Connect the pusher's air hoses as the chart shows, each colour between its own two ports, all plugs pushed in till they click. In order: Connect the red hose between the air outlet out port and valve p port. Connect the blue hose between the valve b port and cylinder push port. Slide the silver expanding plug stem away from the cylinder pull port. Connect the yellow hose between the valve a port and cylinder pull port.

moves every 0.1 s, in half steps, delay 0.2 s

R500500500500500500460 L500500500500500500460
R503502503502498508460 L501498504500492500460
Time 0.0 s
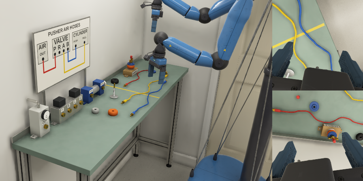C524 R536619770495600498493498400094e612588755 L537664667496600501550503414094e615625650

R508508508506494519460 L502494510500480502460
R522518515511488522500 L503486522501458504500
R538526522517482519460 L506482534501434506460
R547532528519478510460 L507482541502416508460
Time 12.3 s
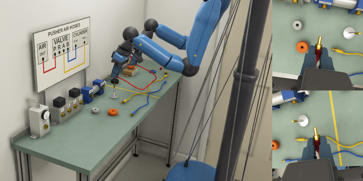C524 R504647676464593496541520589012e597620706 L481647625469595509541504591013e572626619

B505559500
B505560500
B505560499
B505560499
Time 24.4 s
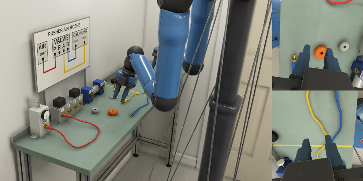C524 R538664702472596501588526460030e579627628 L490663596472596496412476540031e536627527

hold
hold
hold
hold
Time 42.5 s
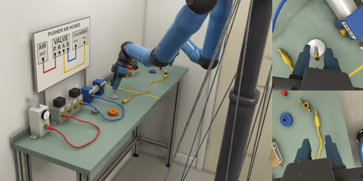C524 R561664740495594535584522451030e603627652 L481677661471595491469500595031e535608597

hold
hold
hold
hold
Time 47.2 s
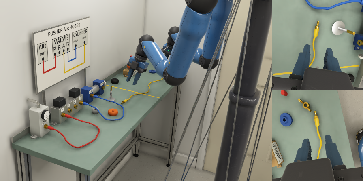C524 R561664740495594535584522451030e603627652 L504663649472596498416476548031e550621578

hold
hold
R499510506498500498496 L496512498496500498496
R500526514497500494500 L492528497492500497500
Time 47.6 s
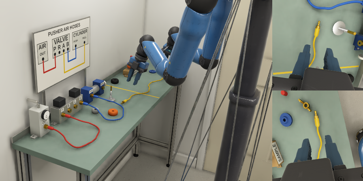C524 R561664740495594535584522451030e603627652 L505663649472596498415476547031e550621578

R501546526497502490500 L481548496485502494500
R500562536494502487500 L473566493479502492500
R499570542494502483500 L471574493477502493500
R499570538494502485500 L475572495481502492500
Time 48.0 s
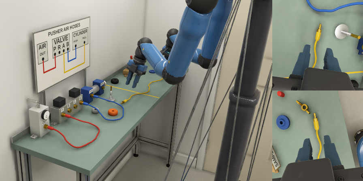C524 R561670743499594533585518450026e601626655 L503669649474596492415482549028e548620580

R499560526497502488500 L481560496487500493500
R502546514499502494500 L491544495494500497500
R502530504500500498500 L500530496
R502518500 L502520498
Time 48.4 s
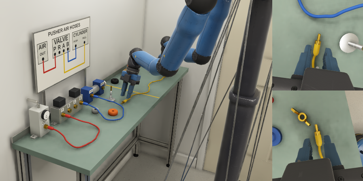C524 R561685751511595529585506448026e595624665 L497685648480595477415494552027e543615589

R500510500 L500508500500500500500
R500504500
hold
hold
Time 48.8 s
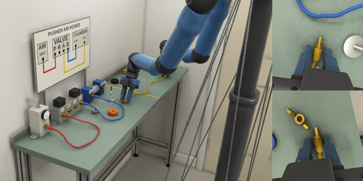C524 R561690752512595529585505448026e594624667 L497690647480595477415495552027e542614591

hold
R500500498 L502502498
R502500496500500500474 L502504498500500500474
hold
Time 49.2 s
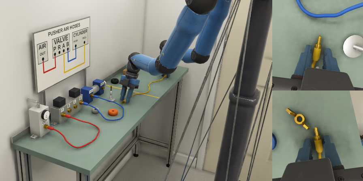C524 R561690752512595529585505448026e594624667 L497690647480595476415495552027e542614591

hold
L500500500
hold
hold
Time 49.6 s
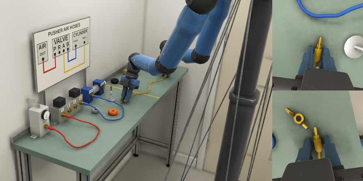C524 R561690752512595529585505448026e594624666 L497690647480595476415495552014e542614591

R498498502 L500498500
R498486500 L500486500
R500468500 L500468500502500502500
R500440498 L500442500504500503500
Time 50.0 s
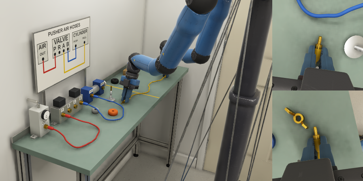C524 R561690752512595529585505448012e594624666 L497690647480595476415495552013e542614591

R500418496 L498418498506502503500
R488406485500492500500 L491406489507508505500
R475402475500482500500 L482404482509514505500
R461406460500476500500 L472406471507520507500
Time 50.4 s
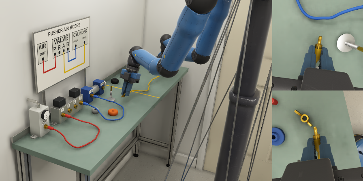C524 R561678751511595529585506448012e595624665 L497678647478596480415492552013e544616587

R452416449498470500500 L465412464505524507500
R445432444498464500500 L461430458501528506500
R441450441500462500500 L458446455499532506500
R438474439500462500500 L460470454495532505500
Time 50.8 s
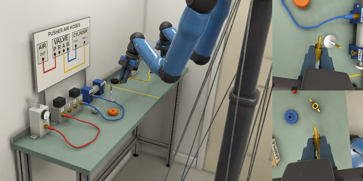C524 R553658743506595531593506464012e594625663 L492658641472595489424484563013e545620579

R438492439498462500500 L460488454492532503500
R440500439498462500500 L460498454490532503500
R440500439498460502500 L462500454490532501500
R440500439498460502500 L464500454490532497500
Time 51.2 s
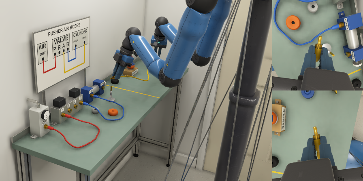C524 R540651730497595531599506492012e594625659 L483650631467594494442485580013e545622573

R440500439500462502500 L464498454490532497500
R440498439500462502500 L464500454490532497500
R440498439498462502500 L464502454491532495500
R440500439498462502500 L464500454494532497500
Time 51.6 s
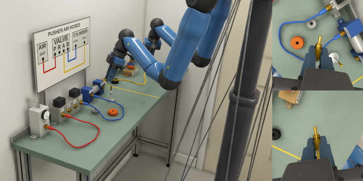C524 R527651716487595528597507521012e594626656 L475650621467594496464492593013e544623568

R440500437498462500500 L462498454496532498500
R442498436498462500500 L463500456498532498500
R442498436500462502500 L465500456498532498500
R442500436500462502500 L465500456498532500500
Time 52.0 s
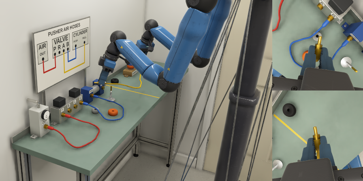C524 R514651702479595523587507549012e591625654 L467650611468595499488497599013e543623564

R442500438498462502500 L464500454498532500500
R442504438498462502500 L464506454498532500500
R442514436498462502500 L463514456498532500500
R444536438500462500500 L465534458498530500500
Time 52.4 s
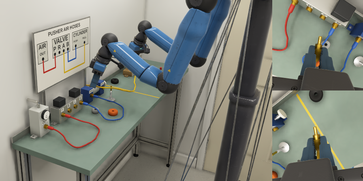C524 R503651690474595517572508569012e587625654 L460651602469595505509498600013e541623561

R449556444500466500500 L469556461500528500500
R463574458498476502500 L478574470500520500500
R477580475498484502500 L486580484498512502500
R493570489 L495570493498506502500
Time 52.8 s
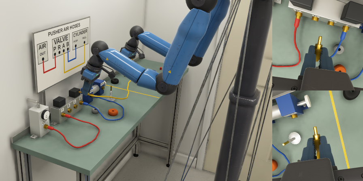C524 R489659675470595508547508588012e582623653 L451658592472595512535499594013e539623557

R500554500 L502552498
R502532504 L502530502
R502512502 L502514502
hold
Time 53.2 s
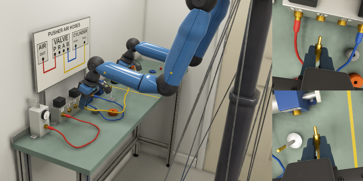C524 R486674671469595505540509591012e582623652 L449674589472595513540499591013e541624556

hold
R500500500
hold
hold
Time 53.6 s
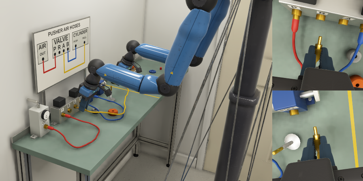C524 R486675672468595505541509591012e582624652 L449676590472595513540500592013e541624556

hold
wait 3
R495500495 L501500508
R486504488 L500502520500502498500
R471512477 L501510538
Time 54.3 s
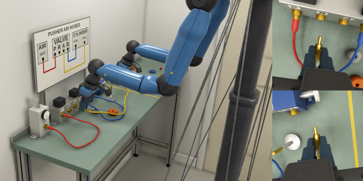C524 R486676671469595505541509591012e582624652 L449676590472595513540499592013e541624556

R462520468 L500520550
R464524470 L499524546
R471522477 L498520534
R481512490 L494514521
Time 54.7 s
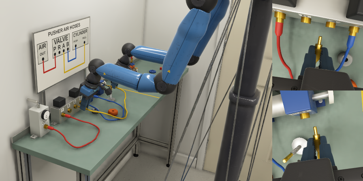C524 R479679666469595505541509591012e578622651 L449679598473596513541500591013e539623558

R486504500 L491506511
R485500506 L485498510
R479498511 L481498510
R483500510 L483500508
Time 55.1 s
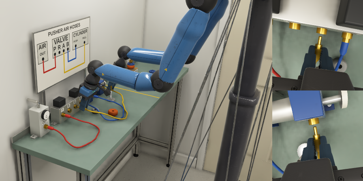C524 R475682664469595505541509591012e573620651 L447681603473595513541499591013e536622561

R487500506 L485498508
R489500505
hold
hold
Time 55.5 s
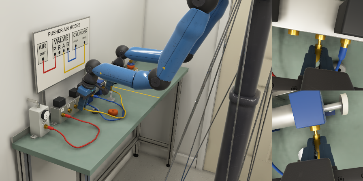C524 R472681665469595505541509591012e569619652 L445681604474596512541499591013e532621562

L492498503
hold
hold
R491500505502500502500 L491498505502500502500
R485500508 L485498508
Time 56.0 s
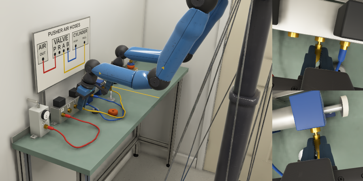C524 R472681666469595504541509591012e569619652 L444681604474596513541499591013e532620563

R475500511 L477500511502500504500
R467500514500500504500 L469500514503500506500
R466500516 L466500516
R465500514 L464500516503500508500
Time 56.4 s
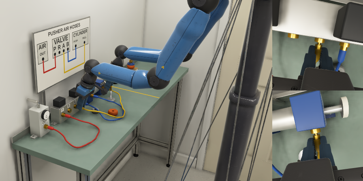C524 R471681666470595505541508591012e567618652 L444681604474596513541499591013e530620563

R469500514503500506500
hold
hold
R479500509503500506500 L481500508502500504500
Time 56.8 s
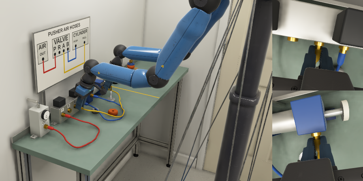C524 R470681666470595504540509591012e565617653 L443681605473595513541499591013e529619564

R489500505500500504500 L489500505
R498498500500500502500 L498498500500502502500
R504498498500500500500 L504498498500502500500
R506498497 L504498498500500500500
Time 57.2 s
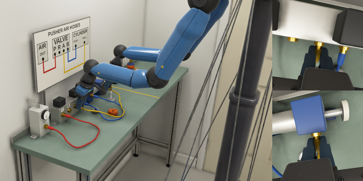C524 R470681666470595504540509591012e566617653 L443681605473595514541499591013e530620563

L504498500
hold
hold
R506498497500500498510 L504498498500500500518
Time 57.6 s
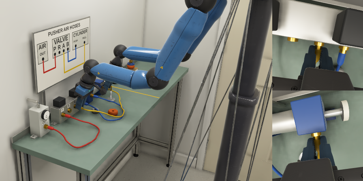C524 R470681666470595504540509591012e567618653 L443681605473595513541499591013e531620563

R506498497500500498509
L506498497
hold
hold
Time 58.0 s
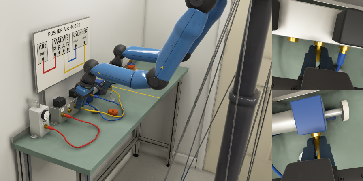C524 R471681666470595504541509591019e567618652 L443681605473595513541499591018e531620563

L500500500
R500494502 L500494500
R500480502 L504480500
R502456504 L511456493
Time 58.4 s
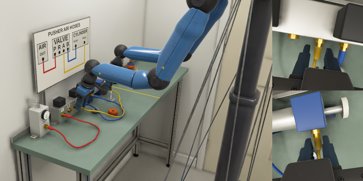C524 R471681666470595504541509591021e568618652 L444681604473595513541499591031e532620563

R509428507 L522428483
R522412512 L529412470
R534408516 L531408458
R543410521 L532410450
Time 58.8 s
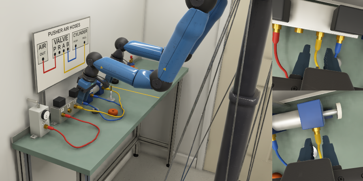C524 R472669667470595504540509591021e569619653 L447669602473595513541499591031e534622561

R545412525 L528412446
R539428522500500500509 L519428453
R526454513 L511454471
R513476507500500498500 L504476485
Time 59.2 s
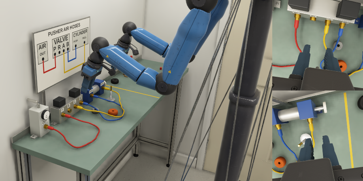C524 R481650672469595504540509591021e573620654 L453650591472595514541499591031e539623557

hold
hold
hold
hold
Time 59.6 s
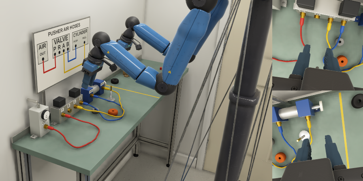C524 R484645673470595504540509591030e573620654 L454645589473595513541499591031e538623557

hold
hold
hold
hold
hold
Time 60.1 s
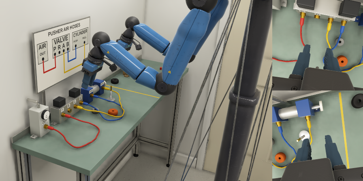C524 R484645673470595504540509591030e573620654 L454645589473595513541499591031e538623557

hold
hold
hold
hold
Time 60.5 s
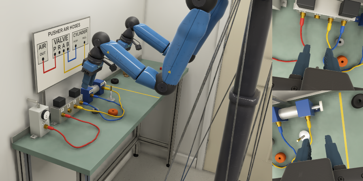C524 R484645673470595504540509591030e573620654 L454645589473595513541499591031e538623557

hold
hold
hold
hold
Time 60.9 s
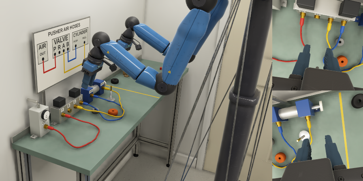C524 R484645673470595504540509591030e573620654 L454645589473595513541499591031e538623557

done
